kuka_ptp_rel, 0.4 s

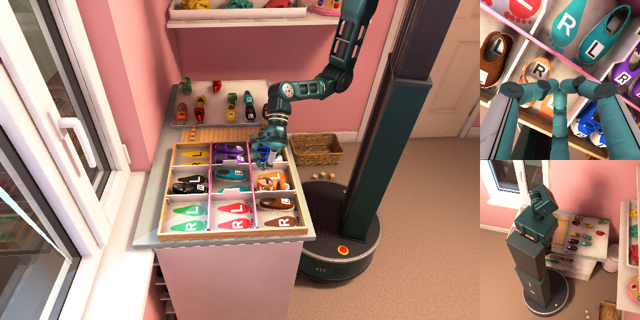R joints -52 0 102 32 -69 111, 290 340 86, 23 17 -96, 40 -92 -6, 2, tips 0 -10 149, 8 5 149, -7 4 148. Torso joints 707. Base. Camera 145 1092 758, 22 -73 -65, -96 -28 -1

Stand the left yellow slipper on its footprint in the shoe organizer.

PTP_REL {A1 15.93, A2 0.66, A3 6.23, A4 1.61, A5 -8.92, A6 7.52}
GRIP(13.7)
SET_thumb({thumb_x 0.0, thumb_y -5.3, thumb_z 3.5})
SET_index({index_x 6.3, index_y 3.8, index_z 5.0})
SET_middle({middle_x -7.5, middle_y 4.8, middle_z 5.4})
